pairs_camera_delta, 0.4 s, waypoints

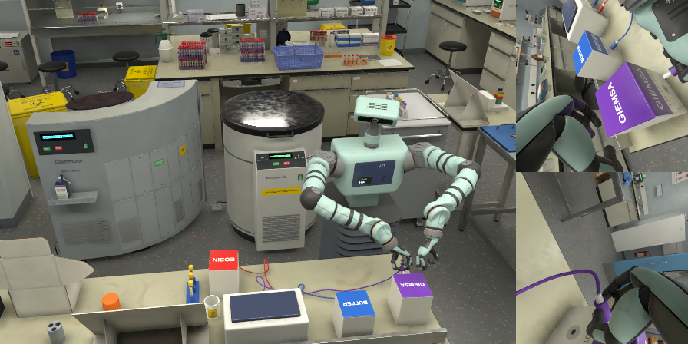R 573 396 1932, 3 100 5, 100 -4 5, 3, tips 14 28 89, 16 49 91, 5 38 53. L 635 352 1798, 38 90 22, 82 -44 36, 19, tips 14 -17 90, 14 -61 92, 5 -37 62. Base. Camera 1427, -1 -87 -50

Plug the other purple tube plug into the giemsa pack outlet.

R: position x=+0 y=-1 z=+0 rotation rx=-0.1 ry=+0.1 rz=+0.0 grip=-3 thumb thumb_x=+3 thumb_y=+8 thumb_z=-3 index index_x=+2 index_y=-10 index_z=-5 middle middle_x=+0 middle_y=+1 middle_z=-2 | L: position x=+0 y=+0 z=+0 grip=+1 thumb thumb_x=+0 thumb_y=+0 thumb_z=+0 index index_x=+0 index_y=+0 index_z=+0 middle middle_x=+1 middle_y=+0 middle_z=+0 | base forward=+0 left=+0 turn_left=+0.0
